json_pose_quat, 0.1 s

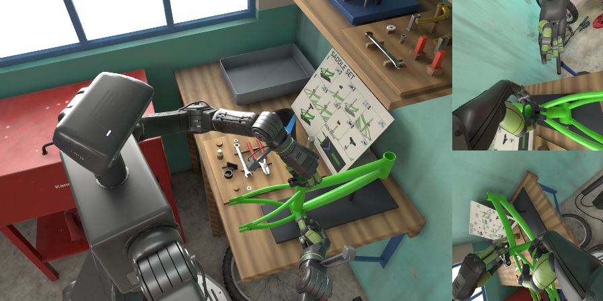R 436 -165 997, 21 98 2, 63 -12 -76, 14, tips 17 26 106, 17 67 107, 6 44 75, -10 40 66, -21 39 60. L 503 -55 1002, 27 12 -96, -40 92 0, 33, tips 14 -21 124, 24 -69 125, 6 -70 125, -10 -43 56, -22 -42 51. Base. Camera 31 -550 1898, 28 59 -75, 88 -47 -5
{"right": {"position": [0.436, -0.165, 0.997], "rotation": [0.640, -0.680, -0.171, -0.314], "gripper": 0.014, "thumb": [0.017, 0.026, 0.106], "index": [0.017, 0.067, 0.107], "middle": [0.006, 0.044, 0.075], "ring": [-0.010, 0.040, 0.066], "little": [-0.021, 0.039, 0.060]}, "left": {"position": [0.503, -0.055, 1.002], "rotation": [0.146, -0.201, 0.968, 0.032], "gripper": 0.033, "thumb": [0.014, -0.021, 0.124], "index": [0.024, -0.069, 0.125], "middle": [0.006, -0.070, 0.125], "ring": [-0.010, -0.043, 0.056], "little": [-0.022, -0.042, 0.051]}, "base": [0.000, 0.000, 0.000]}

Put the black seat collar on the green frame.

{"right": {"position": [0.437, -0.165, 0.997], "gripper": 0.015, "thumb": [0.017, 0.026, 0.107]}, "left": {"position": [0.503, -0.054, 0.999], "rotation": [0.144, -0.201, 0.968, 0.033], "gripper": 0.019, "thumb": [0.015, -0.029, 0.122], "index": [0.023, -0.065, 0.124], "middle": [0.006, -0.067, 0.124], "ring": [-0.010, -0.044, 0.055], "little": [-0.021, -0.042, 0.051]}}
